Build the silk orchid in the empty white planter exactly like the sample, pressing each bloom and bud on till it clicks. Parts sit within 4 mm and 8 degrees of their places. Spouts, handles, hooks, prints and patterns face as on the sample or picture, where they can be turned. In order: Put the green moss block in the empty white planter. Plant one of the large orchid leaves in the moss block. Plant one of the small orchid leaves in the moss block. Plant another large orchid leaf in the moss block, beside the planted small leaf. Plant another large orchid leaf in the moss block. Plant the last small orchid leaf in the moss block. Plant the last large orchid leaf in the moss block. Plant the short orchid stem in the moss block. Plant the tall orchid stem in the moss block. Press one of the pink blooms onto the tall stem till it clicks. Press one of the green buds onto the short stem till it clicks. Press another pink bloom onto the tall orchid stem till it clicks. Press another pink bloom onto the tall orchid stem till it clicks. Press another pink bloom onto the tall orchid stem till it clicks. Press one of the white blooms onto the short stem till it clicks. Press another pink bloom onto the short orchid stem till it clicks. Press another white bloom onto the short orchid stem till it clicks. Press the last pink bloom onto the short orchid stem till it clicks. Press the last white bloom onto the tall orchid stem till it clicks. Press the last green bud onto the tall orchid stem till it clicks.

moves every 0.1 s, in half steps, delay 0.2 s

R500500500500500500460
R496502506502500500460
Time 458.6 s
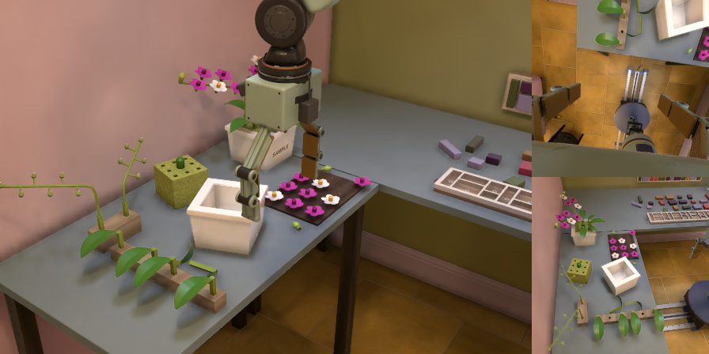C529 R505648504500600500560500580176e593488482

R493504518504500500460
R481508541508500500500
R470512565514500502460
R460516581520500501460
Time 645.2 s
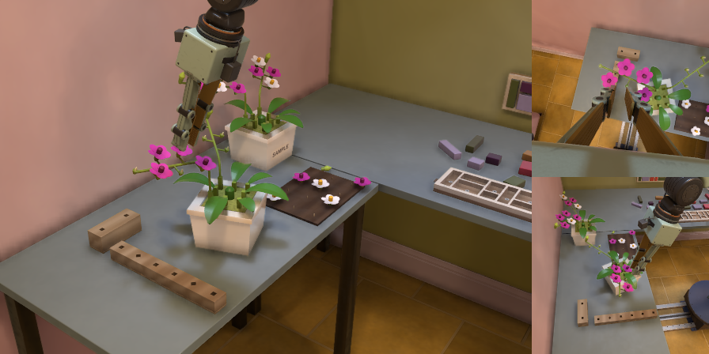C529 R460641559471595509553508585025e577502506

R574520586496500488500
R572530586498500488500
R568538584500500488500
R564546582500500488500
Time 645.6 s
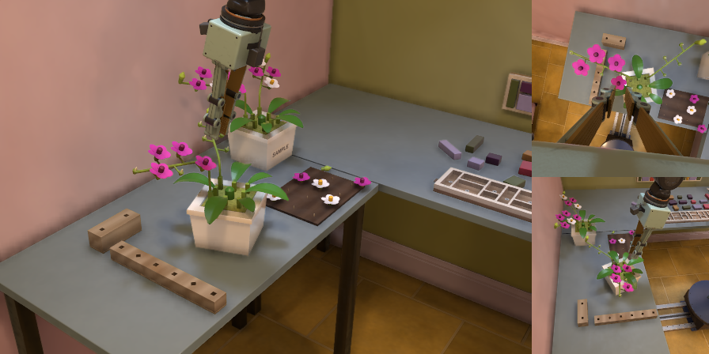C529 R475644576478598505552507585025e580503516

R560552582500500490500
R554560580500500490500
R550566577500500490500
R542572575500500490500
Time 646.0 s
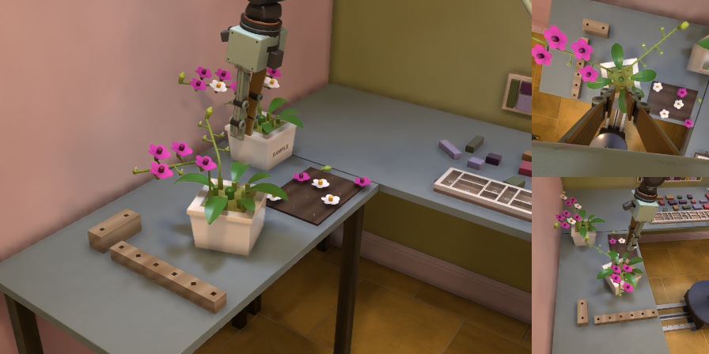C529 R488654593485599504552505585025e580509528

R538576573500500492500
R534580571500500492500
R532584569502498492500
R530588565502498492500
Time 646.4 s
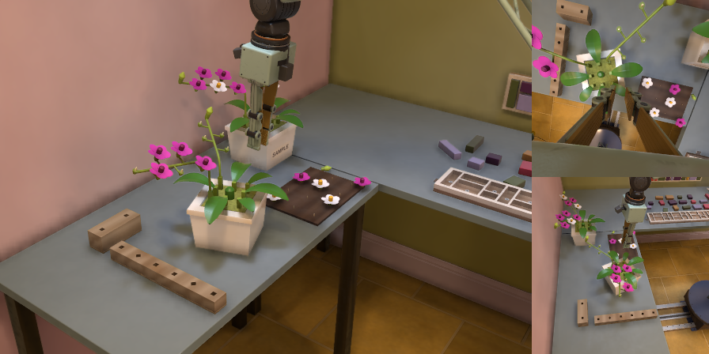C529 R496670608491600501552504585025e576519542

R526590563502500494500
R524590561502500494500
R520590557502500494500
R518590554502500494500
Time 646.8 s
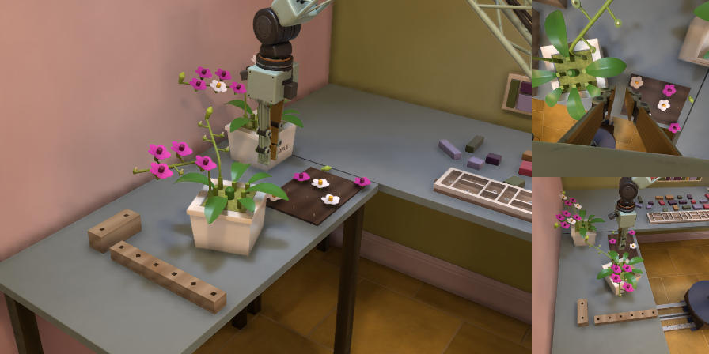C529 R502688621496600500552502586025e572533554

R515586548502500496500
R511572536502500498500
R507558524
R502538514504500500500
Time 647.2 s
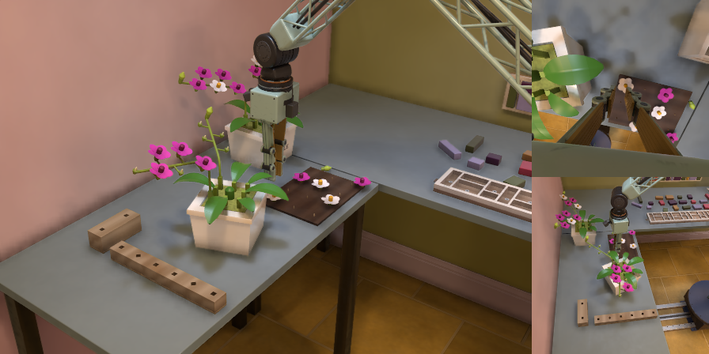C529 R505705631500600499551501586025e568547565

R502524506
R500512502502500500500
hold
hold
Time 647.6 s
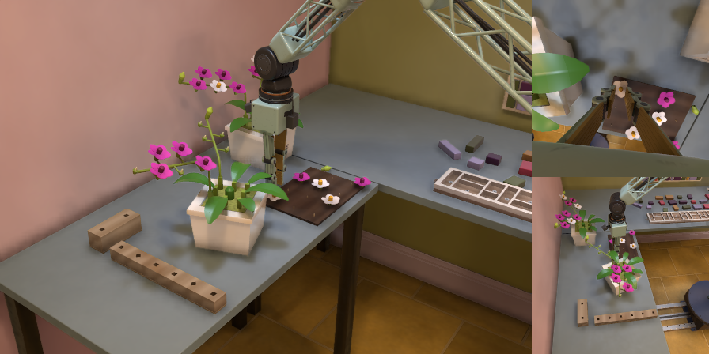C529 R505711633500600500551500586025e567551567

hold
R500508500
R502518500
R502528500
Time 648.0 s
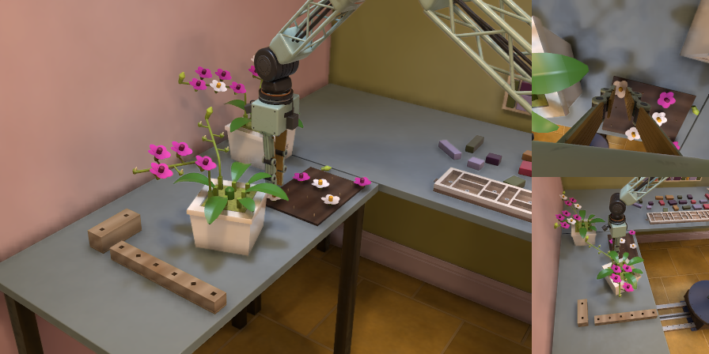C529 R505712633500600500551500586025e567551567

R500528500502498500500
R498522500
R500514500
R502506500
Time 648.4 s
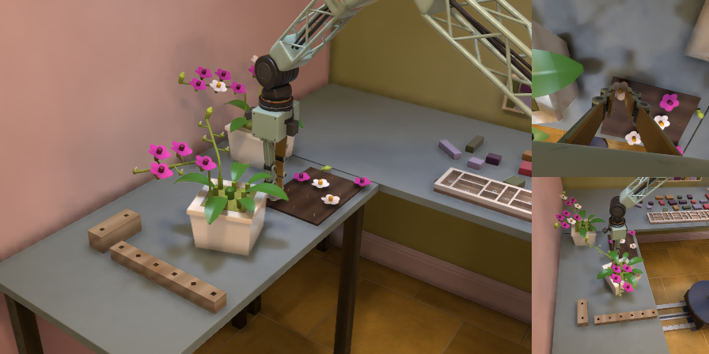C529 R505717633500600500551500586025e565554568

hold
hold
R500500502500500500475
hold
hold
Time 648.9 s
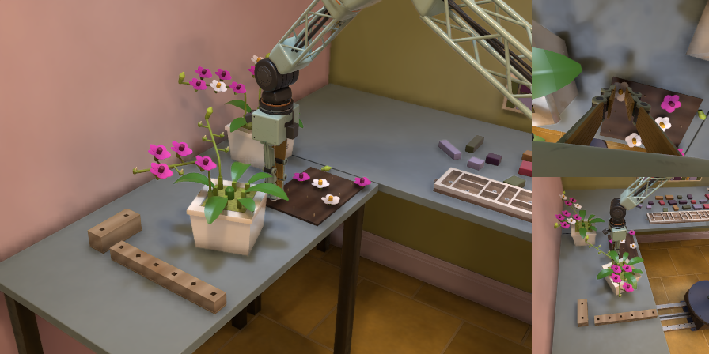C529 R506718633500600501551499586025e565554568

hold
hold
hold
hold
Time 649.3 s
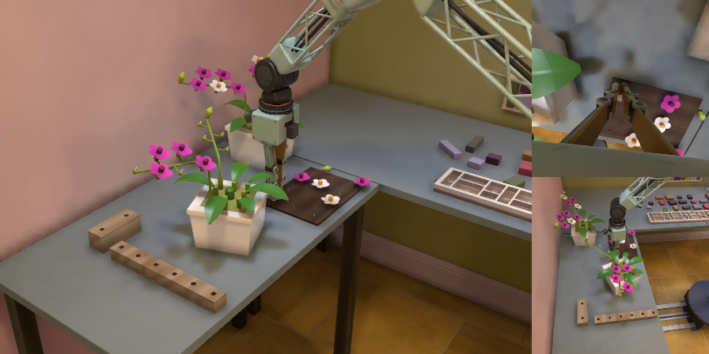C529 R506718633500600501551499586012e565555568

hold
R500488500
R498470500
R496440498500498504500
R490418498500496506500
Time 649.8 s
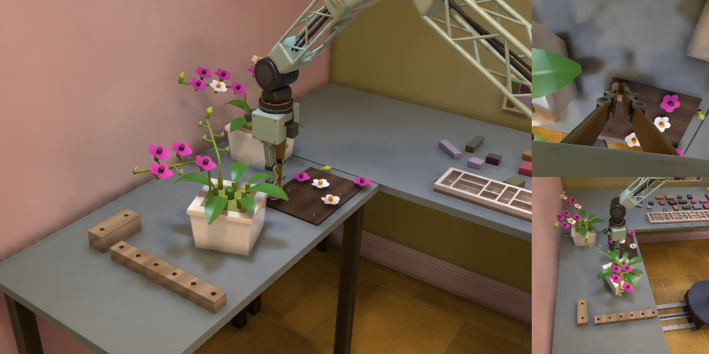C529 R505715633500600501551499586011e566553567

R482398499500492508500
R474396499500490508500
R466398499502490510500
R460398499502492510500
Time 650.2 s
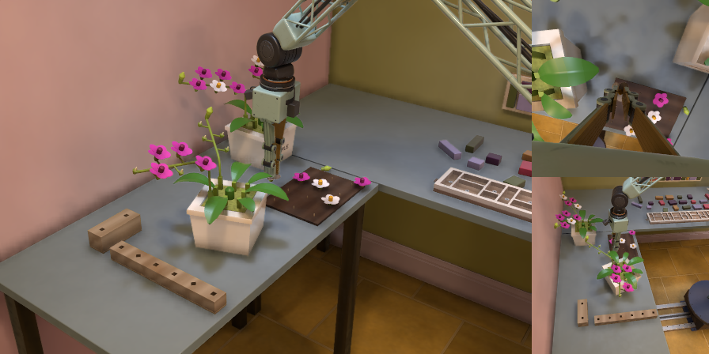C529 R502696633494600502546501589011e571541562

R454400497502490512500
R450402497502488512500
R448402497504488514500
R442406498504488516500
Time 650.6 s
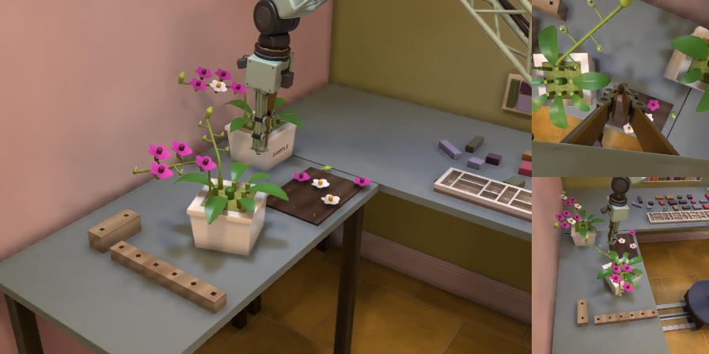C529 R493676632487599504540502592011e574532556

R434414498507486520500
R424424496509482522500
R418440496511482524500
R416458496511482524500
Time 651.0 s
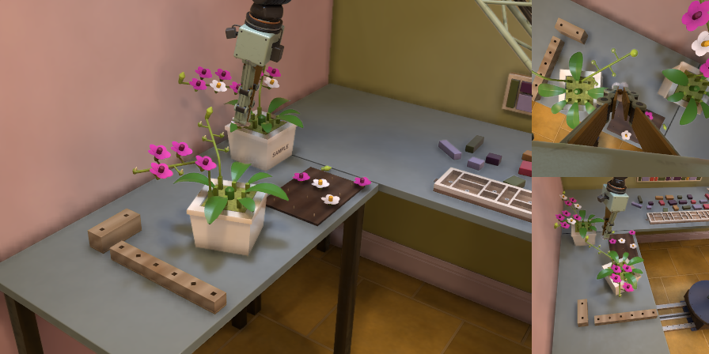C529 R480658632475597506530501595011e576526550

R426486500511484520500
R440504502508488516500
R460516501504494512500
R480516501502498508500
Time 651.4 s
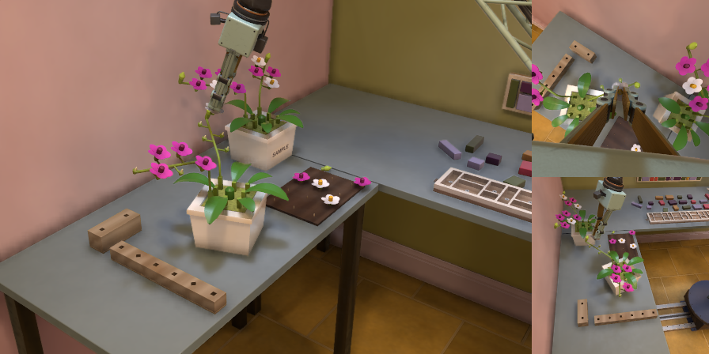C529 R465652631463593509519498598011e574526549

R494510500
hold
hold
R498510502500498500500
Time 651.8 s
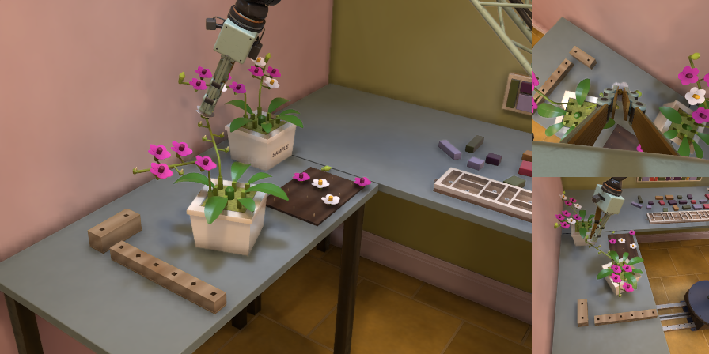C529 R462654631460591510518497598011e573527549

R496520504
R492526506500498502500
R492524504
R492522504498500498500
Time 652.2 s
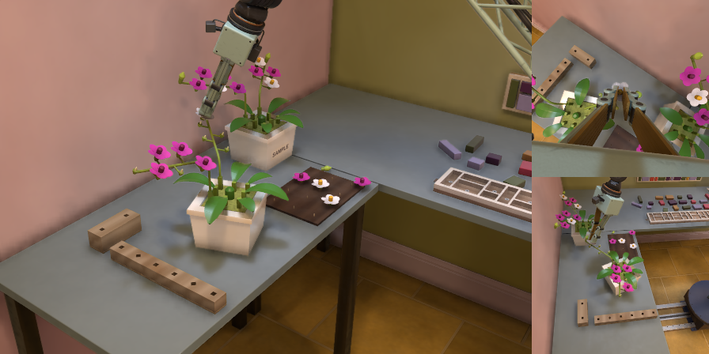C529 R461658632460591509517498598011e572529551

R490526506496500494500
R488530508494498492500
R490540506492498492500
R492544504494500494500
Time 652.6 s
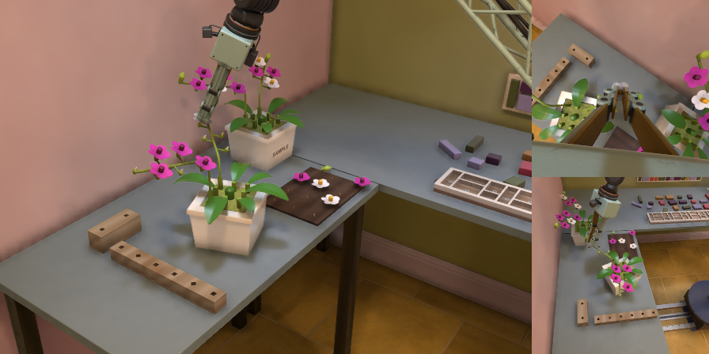C529 R459661634462592507517500599011e569535553

R494548502494500494500
R496548500
R498544498
R504534492500500498500
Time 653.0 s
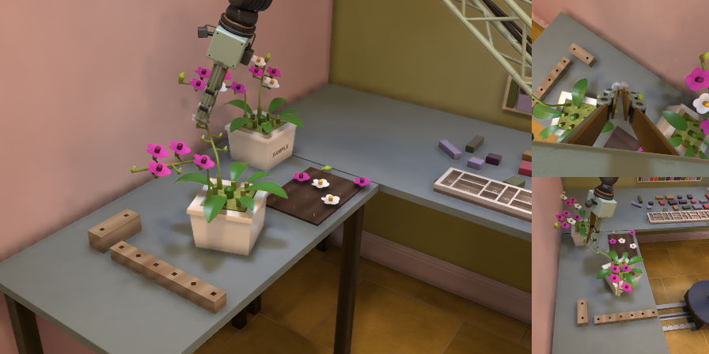C529 R458662635464593504516502599011e567539556

R506522488504500502500
R510508486506502504500
R512496486506500502500
R510492490502500500500
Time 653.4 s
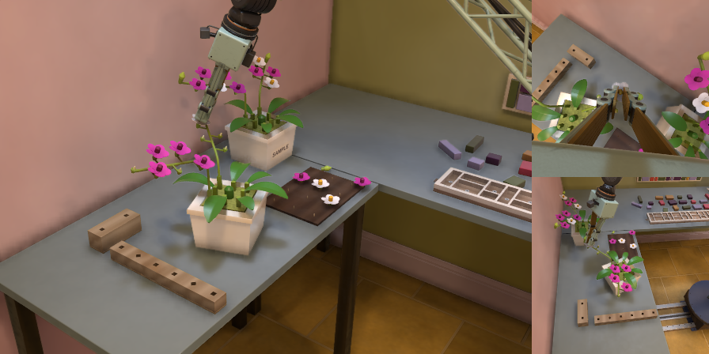C529 R459661634460591508517499599011e570533553

R506490494
R504492498
hold
hold
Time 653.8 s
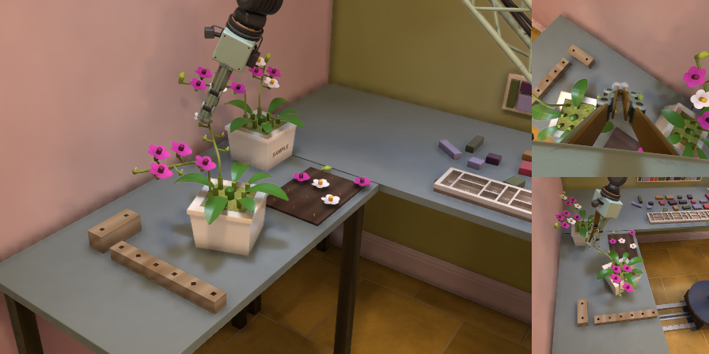C529 R461659632460591510517497599011e571530551

hold
R500502500
R498504500
R498508500
R498508500500500500510
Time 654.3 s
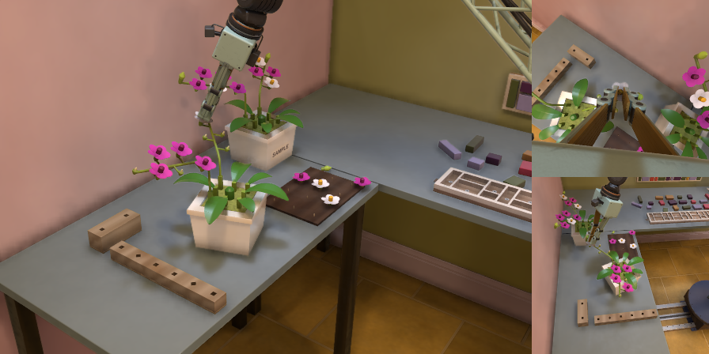C529 R461659632460591509517497598011e571530551

R498506500500500502507
hold
hold
R500500500
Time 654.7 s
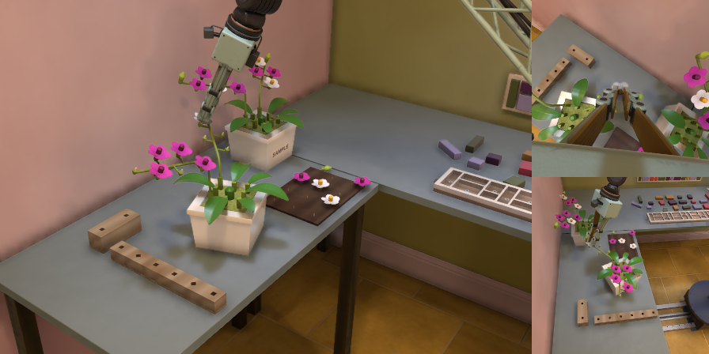C529 R460660632460591509517498599022e571531551

hold
hold
hold
hold
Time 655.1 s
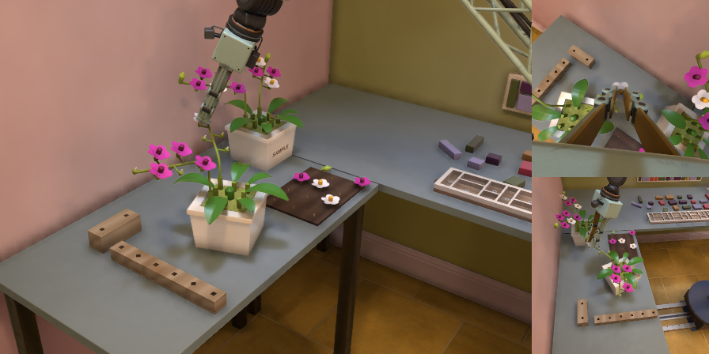C529 R460660632459591509517498599019e571531551

R506488500
R512476498500500500507
R516468498
R516472498500500498500
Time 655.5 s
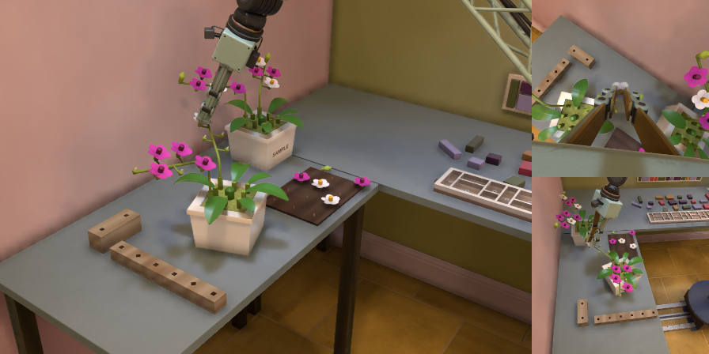C529 R461659632459591509517498598019e572529551

R528490505500498494500
R544504513498498490500
R567522524498498488500
R585534534496500486500
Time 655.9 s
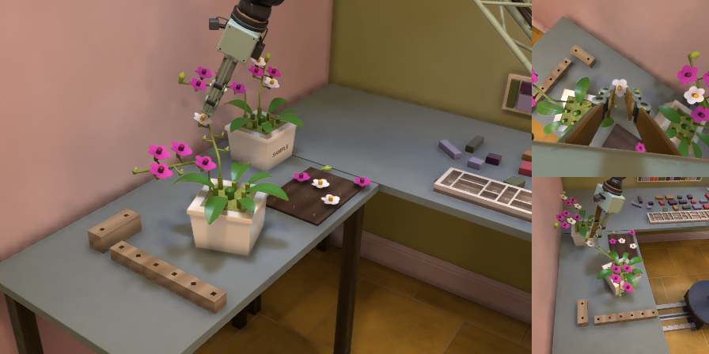C529 R466655633461592509516497599026e575527550

R597540537496500486500
R597544539498498486500
R595550537498498486500
R591556535498498484500
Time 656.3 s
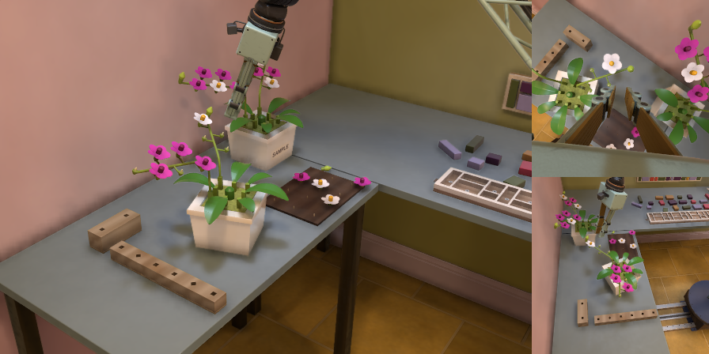C529 R483661639469595507516498599026e581527556

R585564538497500480500
R577574536497500478500
R567582536495498480500
R563588534497498480500
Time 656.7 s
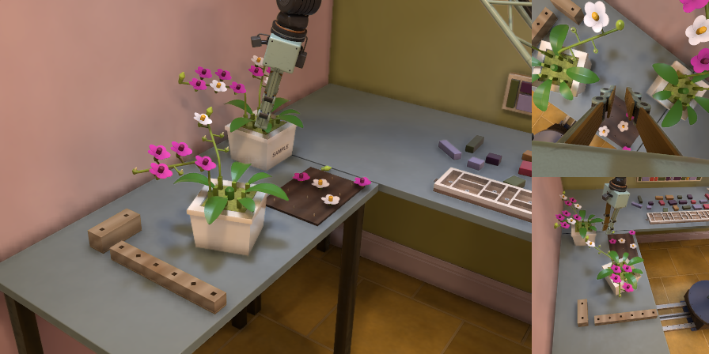C529 R502673647479598505514499599026e583533564

R561590534497498482500
R559590534499500482500
R557586532500500484500
R549582529500500486500
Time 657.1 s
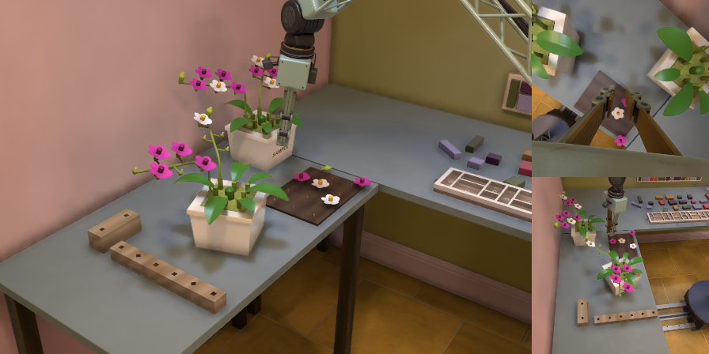C529 R515691654490600501512500599026e582545574

R539568523500500490500
R528558517
R516538510502500496500
R508524504
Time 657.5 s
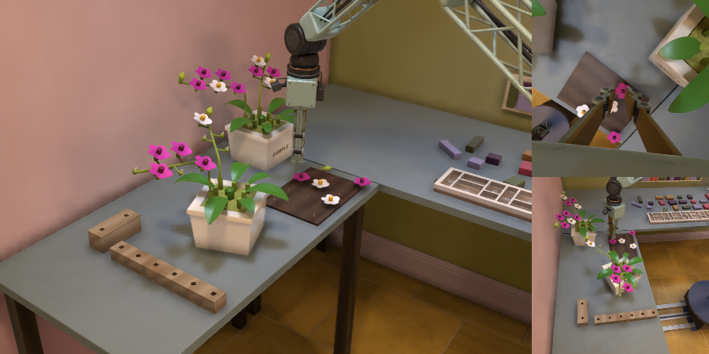C529 R524707660498600499512501599026e581555581

R502510502
hold
hold
hold
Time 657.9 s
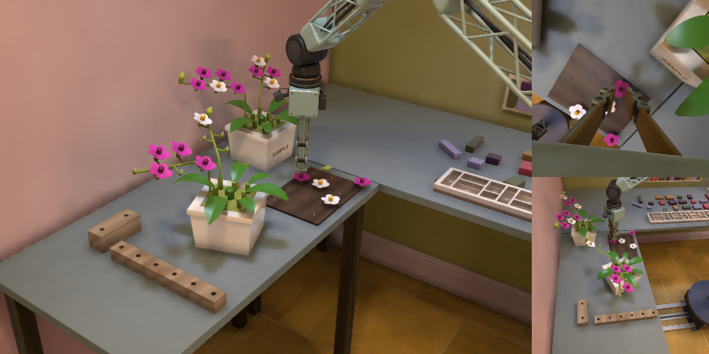C529 R526711661500600500512500599026e580557582

R500510500500498500500
R500520500
R500530500
R500530498
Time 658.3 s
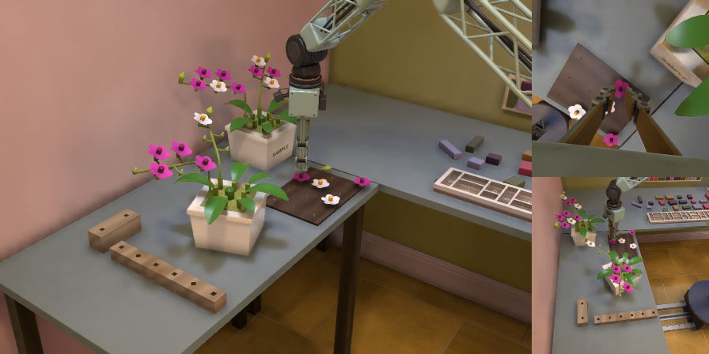C529 R526712661500600500512500599026e580558583

R500524500
R500514500
R500506500
hold
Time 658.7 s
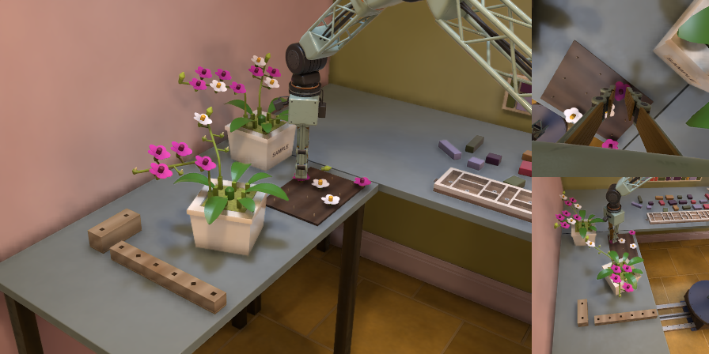C529 R526718661500600500512500599026e579561584

hold
R500500500500500498490
R500500500500500498490
R500500500500500500490
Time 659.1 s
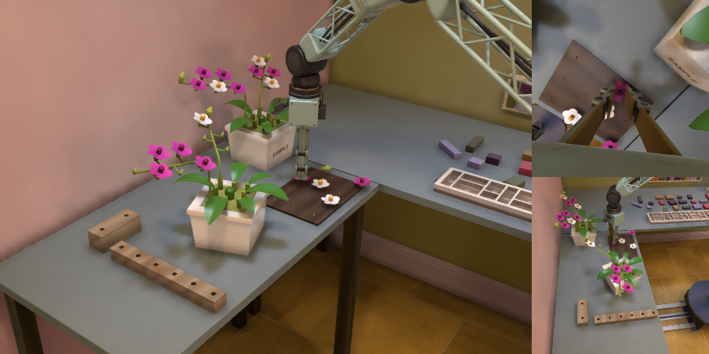C529 R526718660500600500512500599026e579561584

R500500500500500500476
hold
hold
hold
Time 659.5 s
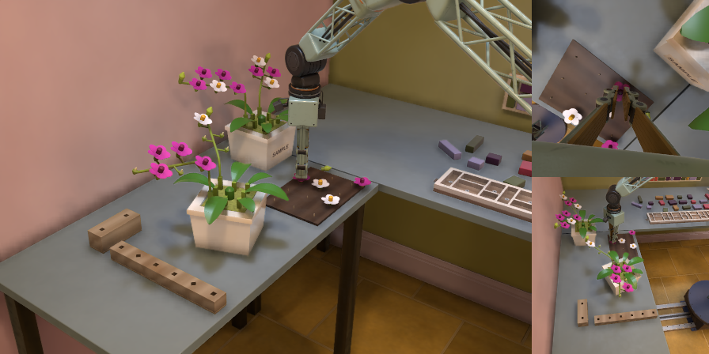C529 R526718661500600500512500599011e579561584

hold
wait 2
R500486500
R498468500500498502500
R492436494500496504500
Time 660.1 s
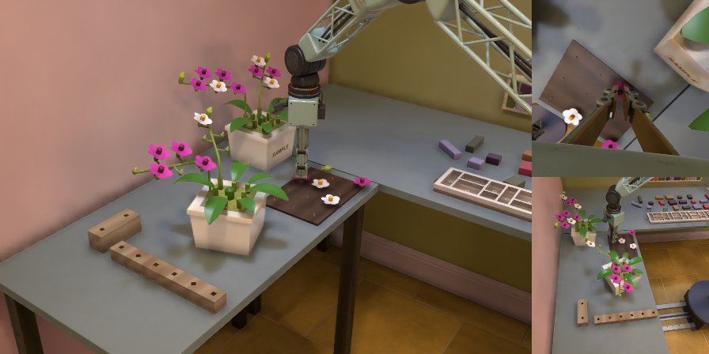C529 R526718661501600500512500599011e579561584

R482416485500494508500
R467406473502492510500
R453406465502490510500
R445410458502488510500
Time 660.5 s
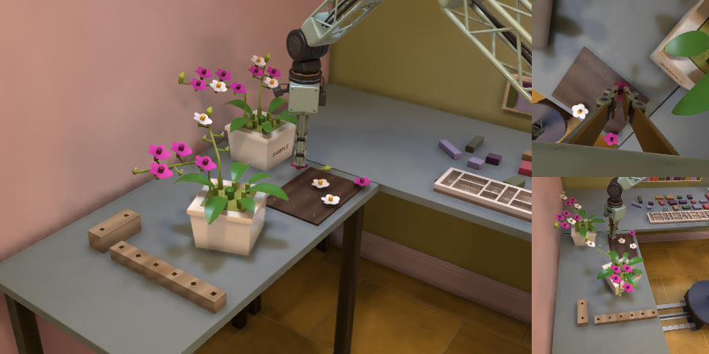C529 R522702658495600502508499600011e582549578

R441412454500490510500
R439416452500490512500
R437418452502490512500
R437418454502488514500
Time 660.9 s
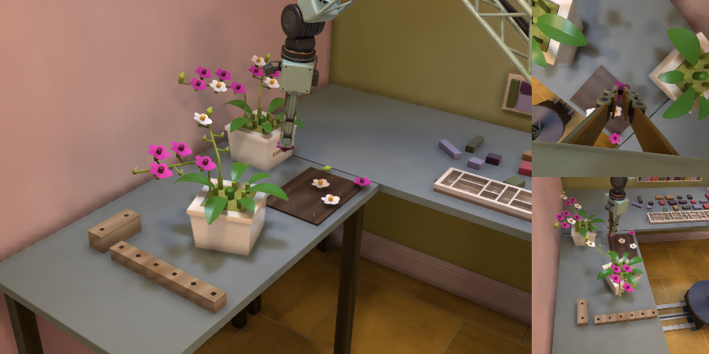C529 R510684649488599504500496600011e582537567

R437418452502488514500
R433422452502488516500
R429428450504486516500
R425440454509484520500
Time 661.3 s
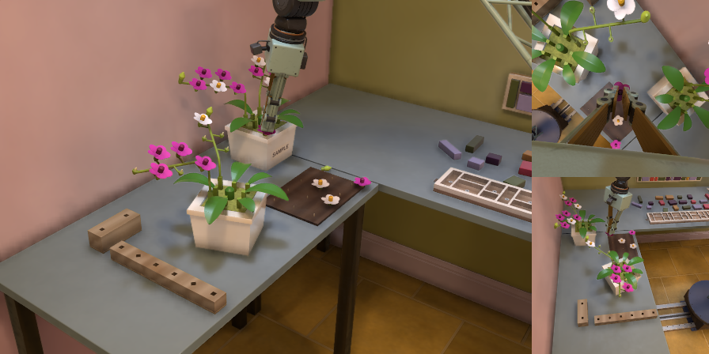C529 R497667639479598506493493599011e582526556

R423460458509482522500
R431486468509484522500
R443506480507486518500
R464518491504492512500
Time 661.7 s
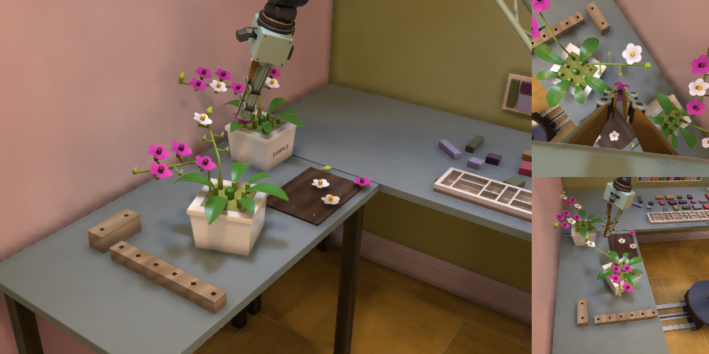C529 R482658630466594509483485597011e581520548

R480518499502496508500
R492512500
hold
hold
